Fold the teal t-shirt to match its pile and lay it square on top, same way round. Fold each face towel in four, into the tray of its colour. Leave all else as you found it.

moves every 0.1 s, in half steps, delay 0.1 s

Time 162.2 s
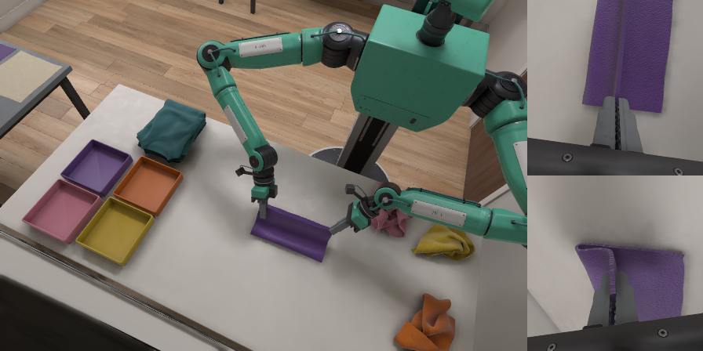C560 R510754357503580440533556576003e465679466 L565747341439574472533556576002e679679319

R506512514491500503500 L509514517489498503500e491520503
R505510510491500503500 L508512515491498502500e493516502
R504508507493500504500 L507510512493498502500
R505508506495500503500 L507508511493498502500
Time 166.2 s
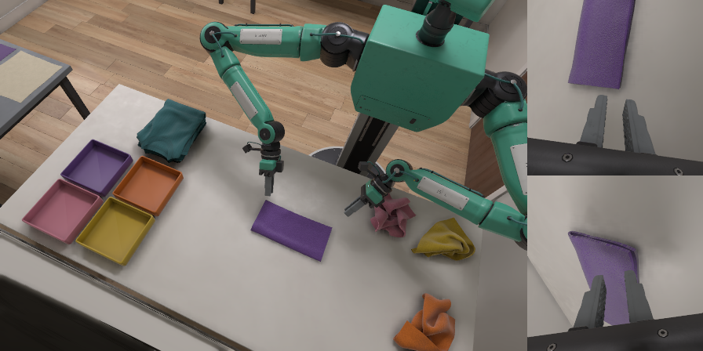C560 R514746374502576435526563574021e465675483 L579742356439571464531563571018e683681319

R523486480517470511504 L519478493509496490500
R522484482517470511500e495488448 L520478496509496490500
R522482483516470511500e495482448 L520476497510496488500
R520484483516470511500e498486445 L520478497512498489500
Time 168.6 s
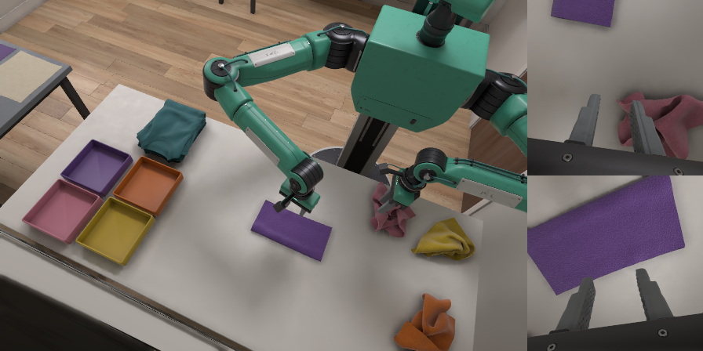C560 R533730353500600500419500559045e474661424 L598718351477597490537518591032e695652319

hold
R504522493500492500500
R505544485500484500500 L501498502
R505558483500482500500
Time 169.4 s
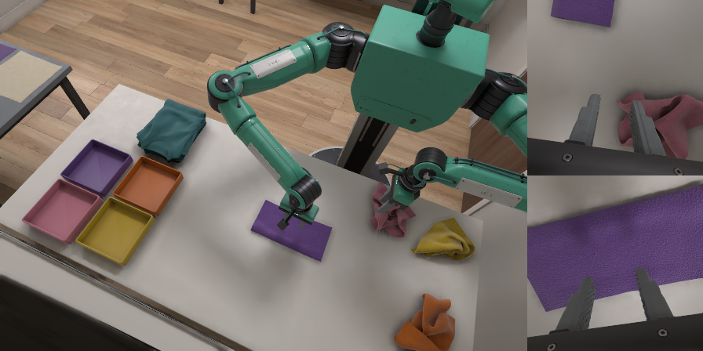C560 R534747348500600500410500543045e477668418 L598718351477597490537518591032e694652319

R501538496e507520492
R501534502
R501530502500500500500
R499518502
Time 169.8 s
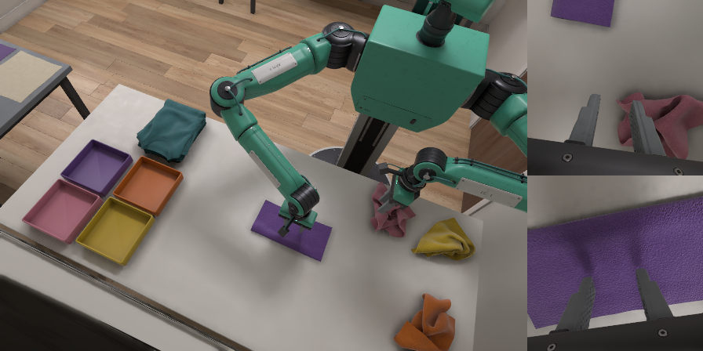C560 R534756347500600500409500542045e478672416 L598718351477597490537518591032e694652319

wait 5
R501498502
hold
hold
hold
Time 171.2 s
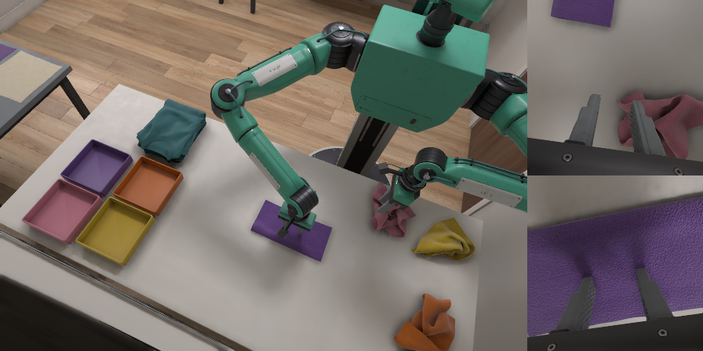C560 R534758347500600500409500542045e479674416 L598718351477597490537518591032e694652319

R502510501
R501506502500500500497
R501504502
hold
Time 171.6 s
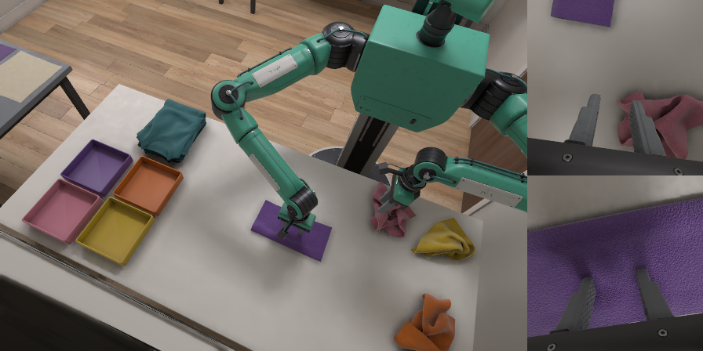C560 R534759347500600500409500542042e479674416 L598718351477597490537518591032e694652319

hold
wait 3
R501504502500500500495
hold
hold
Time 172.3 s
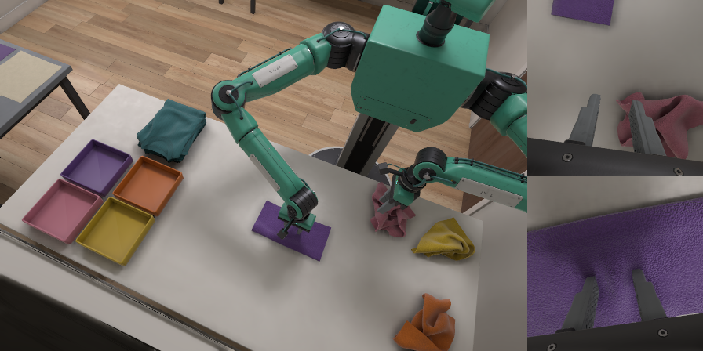C560 R534759347500600500409500542037e479674416 L598718351477597490537518591032e694652319

hold
R499504502500500500495
hold
R499504502500500500497
hold
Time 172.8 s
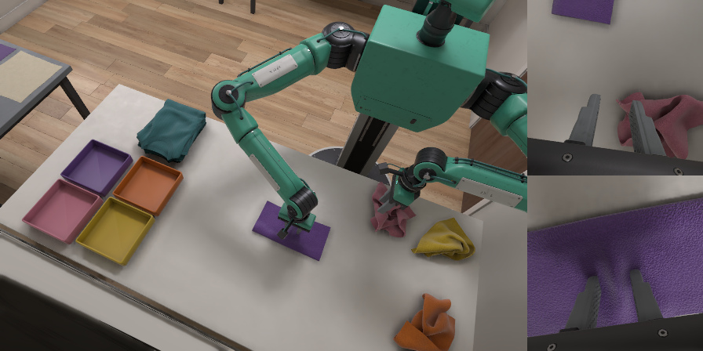C560 R534759347500600500409500542030e479674416 L598718351477597490537518591032e694652319

R501504502500500500495
hold
R501504502500500500495
hold
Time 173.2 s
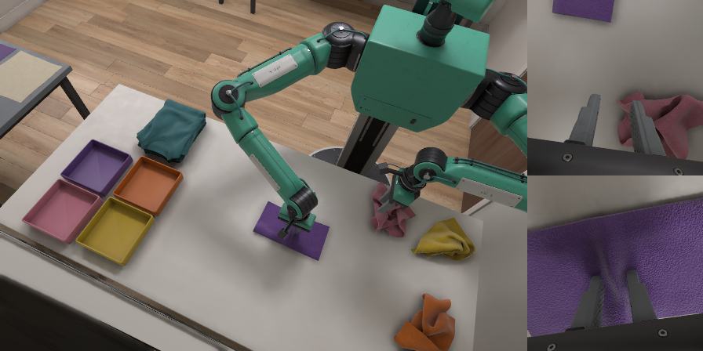C560 R534759347500600500409501542021e479674416 L598718351477597490537518591032e694652319

R499504504500500500497
hold
hold
R499504502502500501495
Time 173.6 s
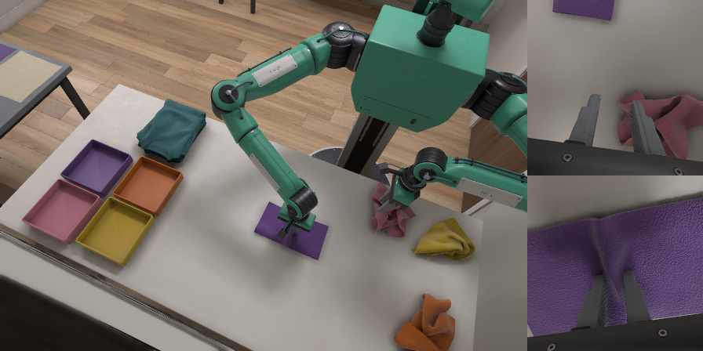C560 R534759347501600499409501542018e479674416 L598718351477597490537518591032e695652319

hold
hold
hold
R501504502500500500495
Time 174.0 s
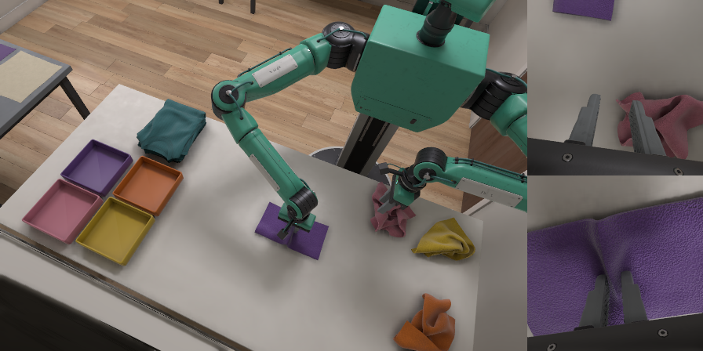C560 R534759347500600500409500542014e479674416 L598718351477597490537518591032e694652319

hold
R501504502500500500497
hold
R499504502500500500497
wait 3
R501492504
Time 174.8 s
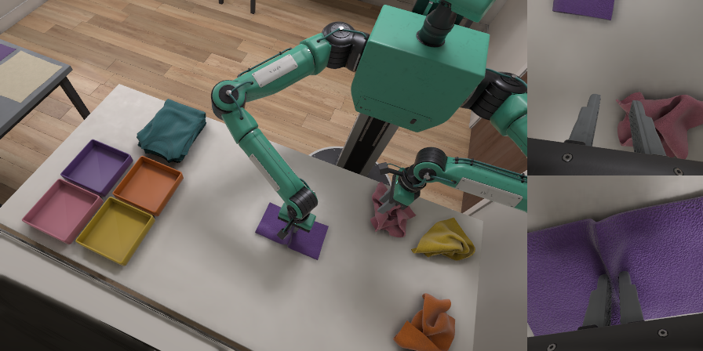C560 R534759347501600500409500542010e479674416 L598718351477597490537518591032e694652319

R501482504
R501474502
R502470501
R502468501
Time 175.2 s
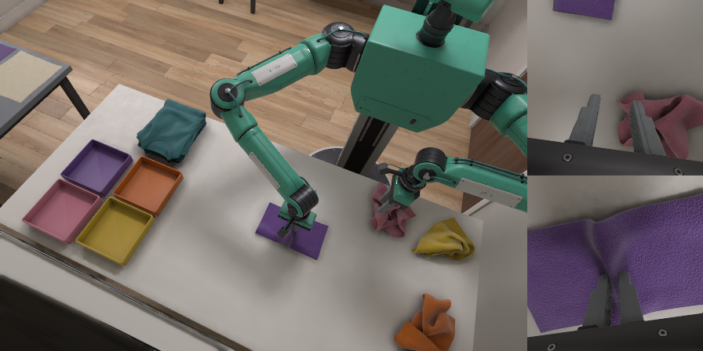C560 R534754347501600500409500542009e478672417 L598718351477597490537518591032e694652319

R499468502
R499464502
R502456501
R502450501
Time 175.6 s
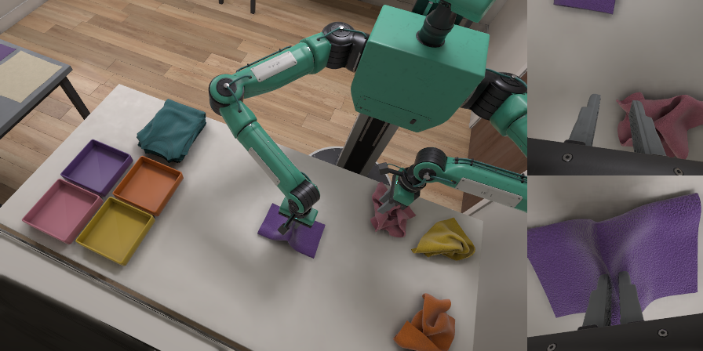C560 R534745347500600500409500542009e477669418 L598718351477597490537518591032e694652319

R501450502
R501450502
R502452501
R502452501e500474500 Le500500500
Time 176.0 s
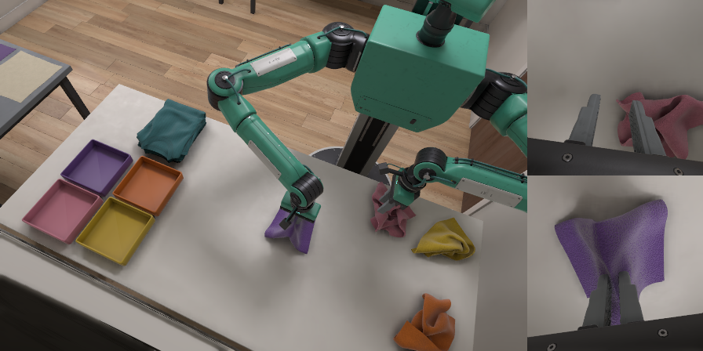C560 R534736347500600500409500542009e477664419 L598718351477597490537518591032e695652319

R499452502e500470500
R493452504e499476504
R484456504
R480458504
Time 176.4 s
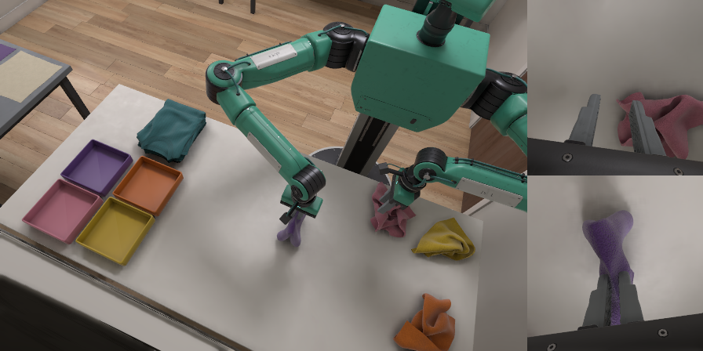C560 R533727348500600500409500542009e476659420 L598718351477597490537518591032e694652319

R480456503
R480456504
R480456504
R480458504
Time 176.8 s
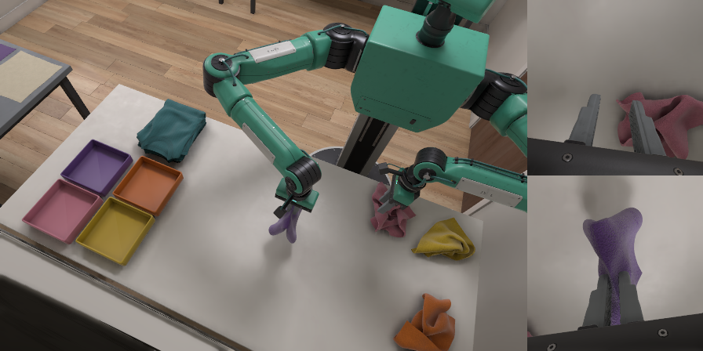C560 R528718348500600500409500542009e474655424 L598718351477597490537518591032e694652319

R482460503
R489474503
hold
hold
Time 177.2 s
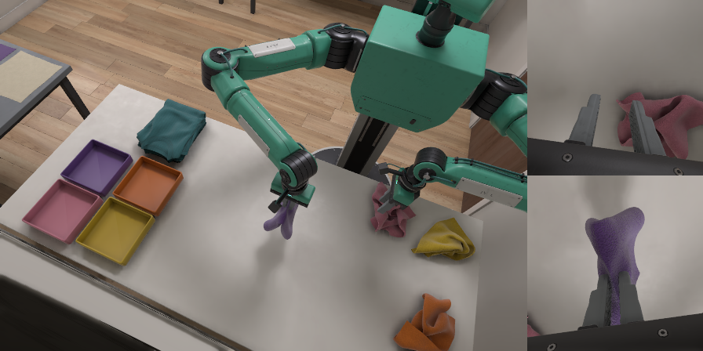C560 R525713348500600500409500542009e474653426 L598718351477597490537518591032e695652319

hold
hold
hold
hold
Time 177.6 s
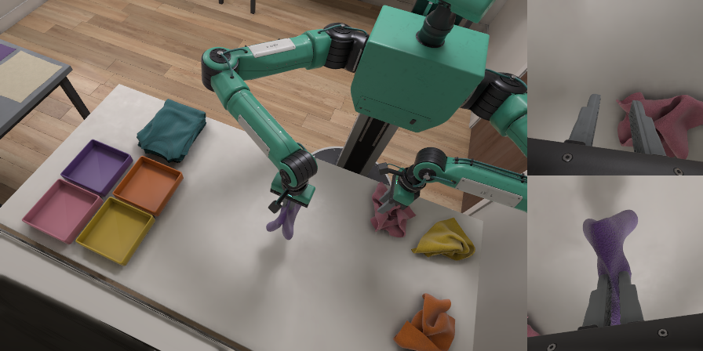C560 R525713348500600500409500542009e474653426 L598718351477597490537518591032e694652319

hold
hold
hold
hold
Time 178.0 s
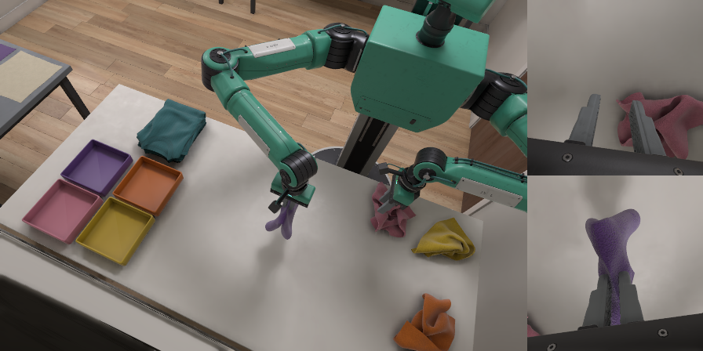C560 R525713348500600500409500542009e474653426 L598718351477597490537518591032e694652319

hold
hold
hold
hold
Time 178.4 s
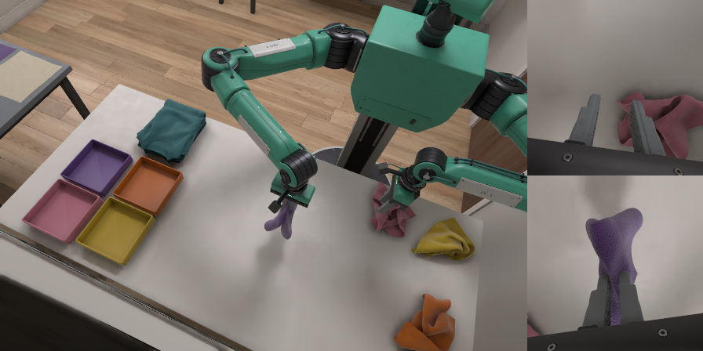C560 R525713348500600500409500542009e474653426 L598718351477597490537518591032e694652319

hold
hold
hold
hold
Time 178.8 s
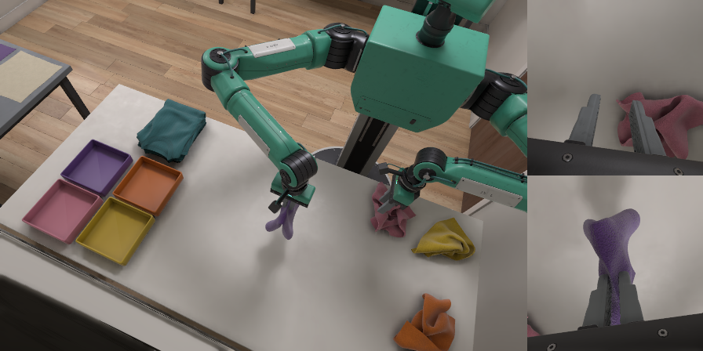C560 R525713348500600500409500542009e474653426 L598718351477597490537518591032e694652319

hold
hold
hold
hold
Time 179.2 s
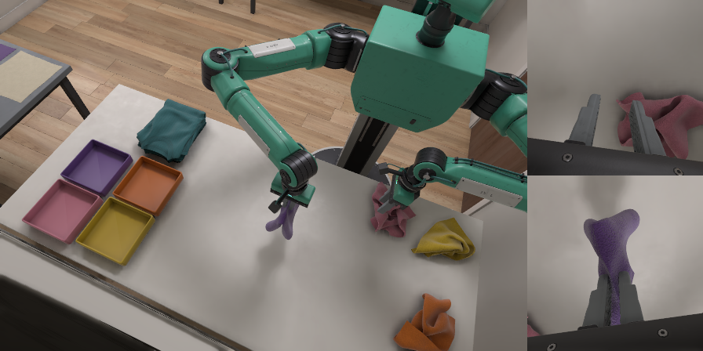C560 R525713348500600500409500542009e474653426 L598718351477597490537518591032e694652319

hold
hold
hold
hold
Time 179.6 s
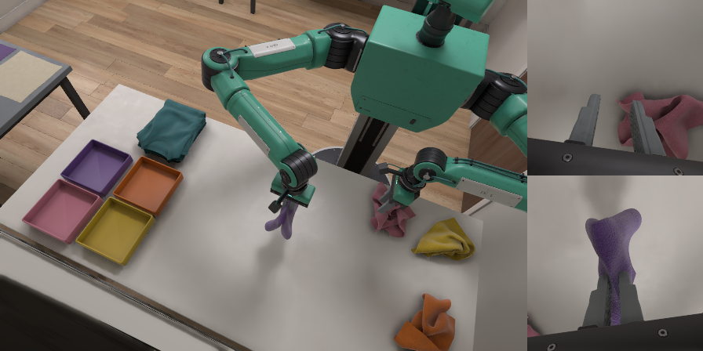C560 R525713348500600500409500542009e474653426 L598718351477597490537518591032e694652319

hold
hold
B500498500
B500491500
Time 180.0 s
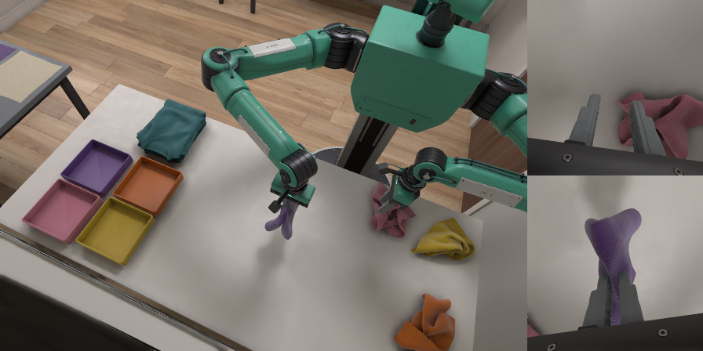C560 R525713348500600500409500542009e473653426 L598718351477597490537518591032e694652319

B501483500
B501474500
R494498505 B501467500
B501459500
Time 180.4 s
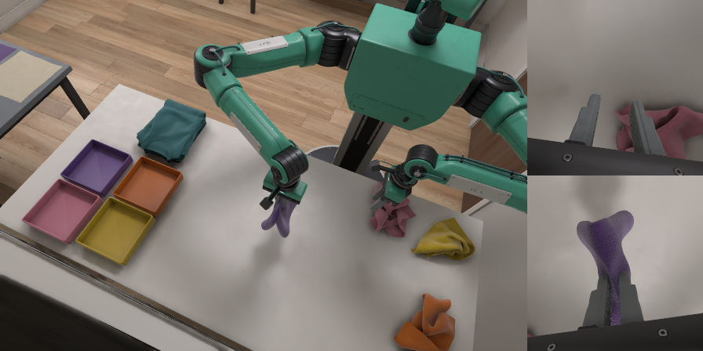C560 R516713352500600500409500542009e464653430 L589718354477597491537518591032e685652323

B502452500
B502446500
B502441500
B502436500
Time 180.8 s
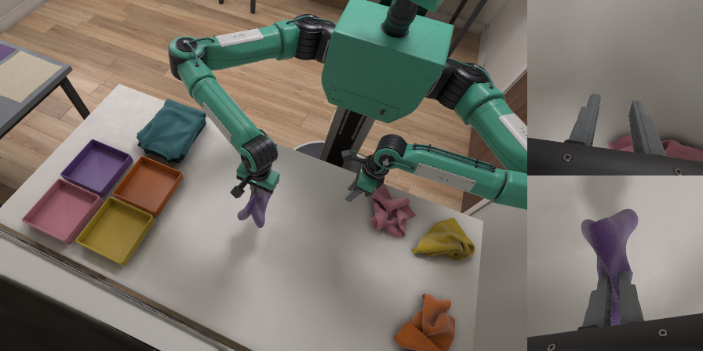C560 R496713360500600500409500542009e444653438 L568718363477597491537518591032e665652332

B502433500
B502429500
B502427500
B502427500
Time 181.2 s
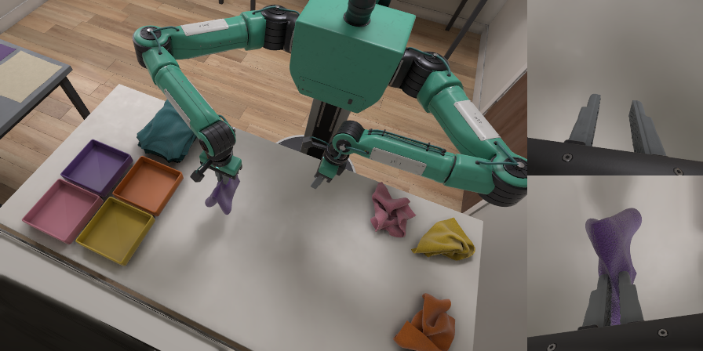C560 R468713372500600500409500542009e416653449 L541718374477597490536518591032e637652343

B502427500
B503428500
B503430500
B502433500
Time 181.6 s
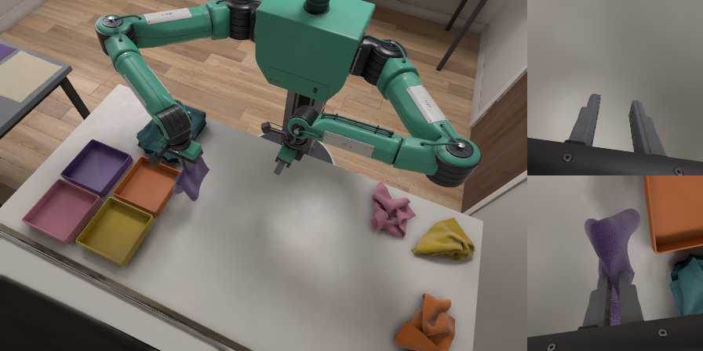C560 R440713384500600500409500542009e388653461 L512718386477597490537518591032e609652354

B501436500
B502441500
B502447500
B501453500
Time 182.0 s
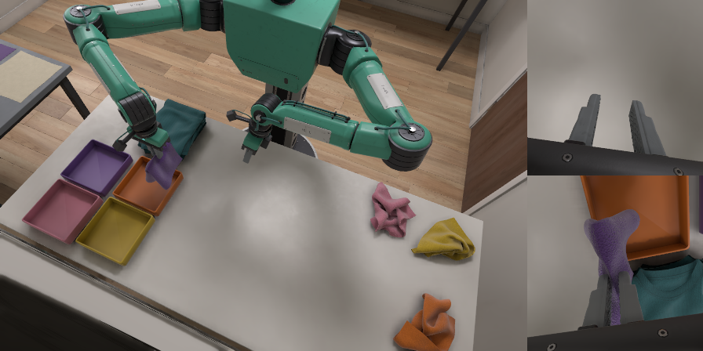C560 R416713393500600500409500542009e365653470 L489718396478597490537518591032e586652364

B501460500
B501467500
B501475500
B501483500
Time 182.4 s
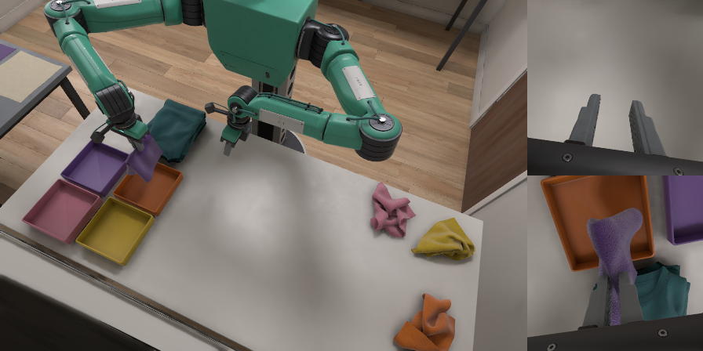C560 R403713399500600500409500542009e352653476 L476718401477597490536518591032e573652370

B500492500
hold
hold
hold
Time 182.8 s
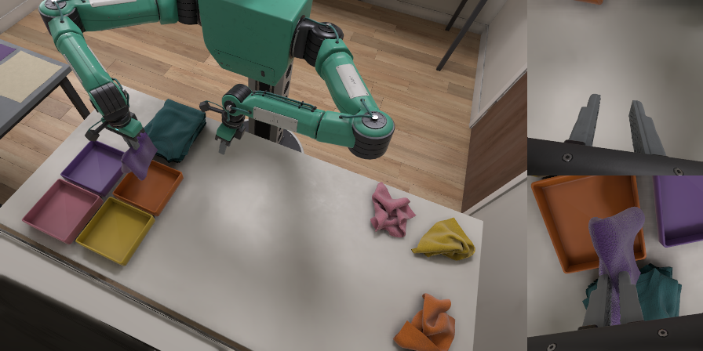C560 R402713400500600500409500542009e350653477 L474718402477597490536518591032e571652371

hold
hold
hold
hold
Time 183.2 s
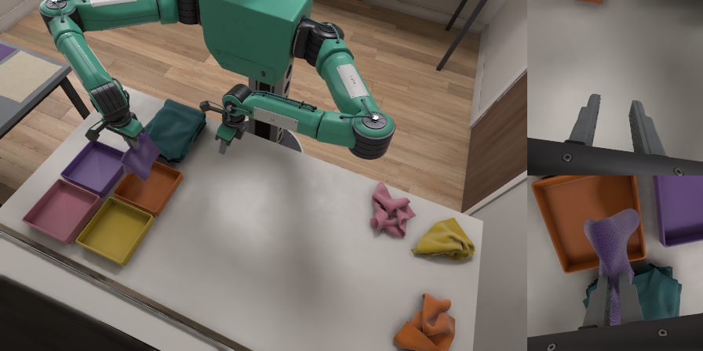C560 R401713400500600500409500542009e350653477 L474718402477597490536518591032e571652371

hold
hold
hold
hold
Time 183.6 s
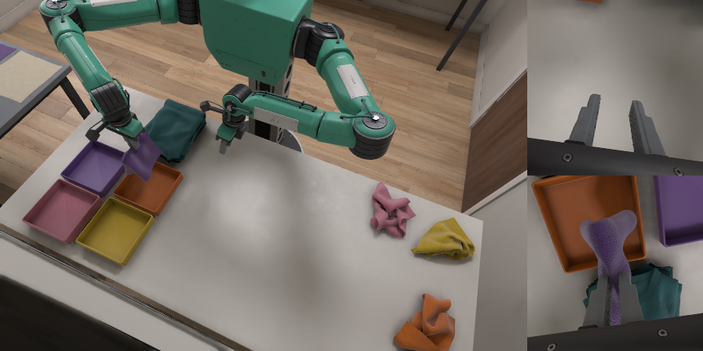C560 R402713400500600500409500542009e350653477 L474718402477597490536518591032e571652371

hold
hold
hold
hold
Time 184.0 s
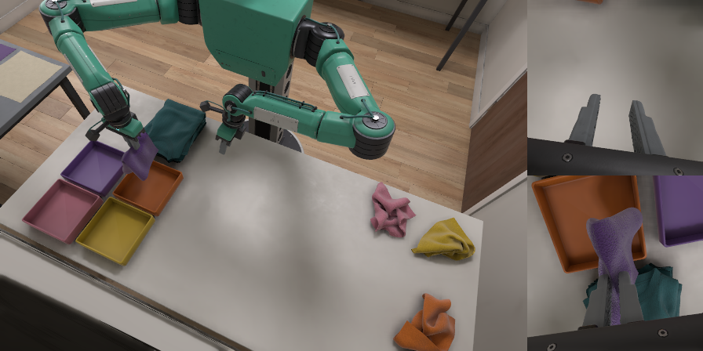C560 R402713400500600500409500542009e350653477 L474718402477597490536518591032e571652371

hold
hold
hold
hold
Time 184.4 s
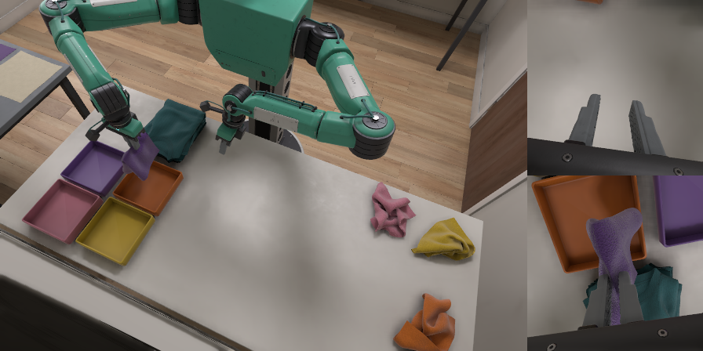C560 R402713400500600500409500542009e350653477 L474718402477597490536518591032e571652371

hold
hold
hold
hold
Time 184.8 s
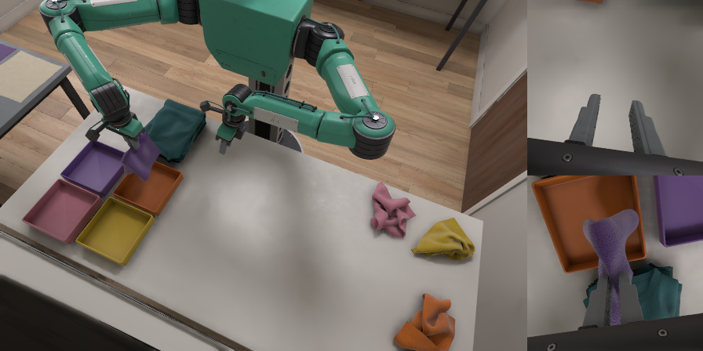C560 R402713400500600500409500542009e350653477 L474718402477597490536518591032e571652371

hold
hold
hold
hold
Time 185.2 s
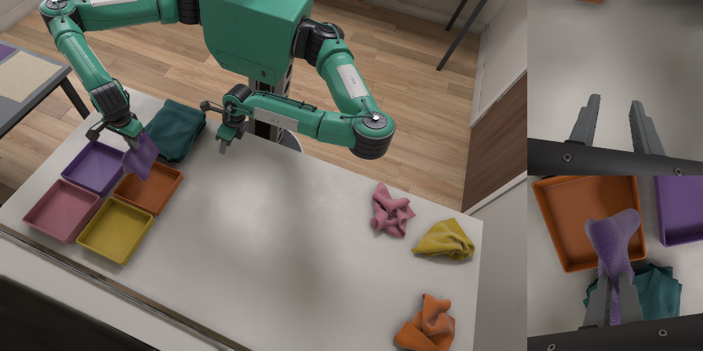C560 R402713400500600500409500542009e350653477 L474718402477597490536518591032e571652371

hold
hold
hold
hold
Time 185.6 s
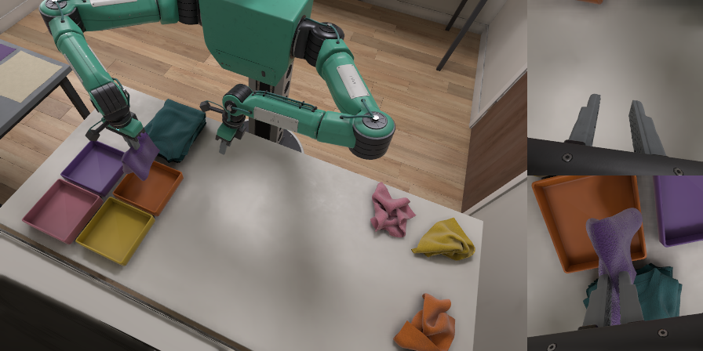C560 R402713400500600500409500542009e350653477 L474718402477597490536518591032e571652371

hold
hold
hold
hold
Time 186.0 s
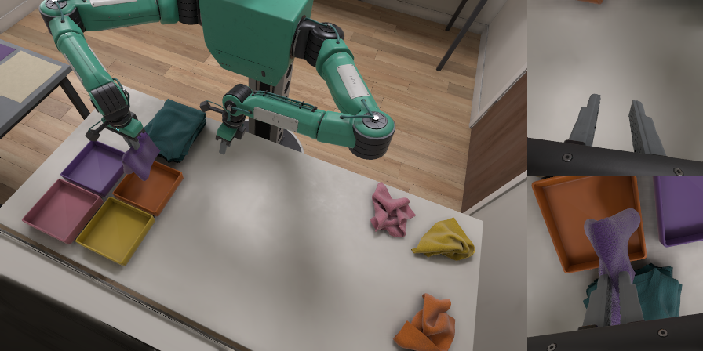C560 R402713400500600500409500542009e350653477 L474718402477597490536518591032e571652371

hold
hold
hold
hold
